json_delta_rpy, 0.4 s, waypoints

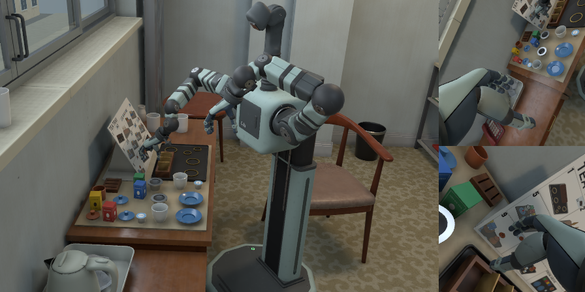R 363 -447 737, -6 -10 -99, 86 -52 0, 62, tips 13 3 106, 20 77 105, 5 78 105, -8 34 55. L 333 156 1108, -12 13 -98, -64 75 18, 70, tips 13 2 105, 17 -81 105, 3 -81 105, -11 -81 102. Base. Camera 1013 1326 1678, -45 -79 -42, -88 48 4

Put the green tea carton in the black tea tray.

{"right": {"position": {"x": 86.2, "y": 67.1, "z": -14.2}, "rotation": {"roll": 5.3, "pitch": -3.1, "yaw": -0.8}, "grip": 0.71, "thumb": {"thumb_x": 0.0, "thumb_y": 1.9, "thumb_z": -1.3}, "index": {"index_x": 0.0, "index_y": -3.1, "index_z": 0.0}, "middle": {"middle_x": 0.0, "middle_y": -3.6, "middle_z": 0.0}, "ring": {"ring_x": 0.0, "ring_y": 0.0, "ring_z": 0.1}}, "left": {"position": {"x": -0.1, "y": 1.0, "z": -0.2}, "rotation": {"roll": -0.1, "pitch": 0.0, "yaw": 0.0}, "grip": 0.88, "thumb": {"thumb_x": -0.2, "thumb_y": 0.7, "thumb_z": -0.2}, "index": {"index_x": -0.2, "index_y": 0.0, "index_z": -0.3}, "middle": {"middle_x": 0.0, "middle_y": 0.1, "middle_z": 0.0}, "ring": {"ring_x": 0.2, "ring_y": 0.1, "ring_z": 0.1}}}
